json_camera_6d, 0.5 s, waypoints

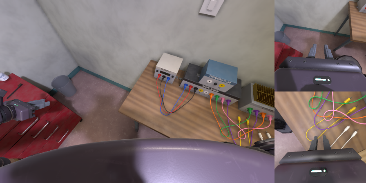R 647 303 509, -17 30 94, 81 -50 31, 18. L -472 57 542, 27 -20 94, 93 32 -20, 27. Base. Camera 1477, 0 -53 -85
{"right": {"position": [0.647, 0.303, 0.509], "rotation": [-0.558, -0.815, 0.157, 0.812, -0.497, 0.306], "gripper": 0.018}, "left": {"position": [-0.472, 0.057, 0.542], "rotation": [0.258, -0.928, -0.269, 0.927, 0.317, -0.203], "gripper": 0.027}, "base": [0.000, 0.000, 0.000]}

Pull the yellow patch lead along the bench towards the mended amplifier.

{"right": {"position": [0.602, 0.356, 0.500], "rotation": [-0.806, -0.583, 0.103, 0.564, -0.703, 0.433], "gripper": 0.018}, "left": {"position": [-0.472, 0.057, 0.542], "rotation": [0.257, -0.928, -0.269, 0.926, 0.316, -0.204], "gripper": 0.027}, "base": [0.000, 0.000, 0.001]}
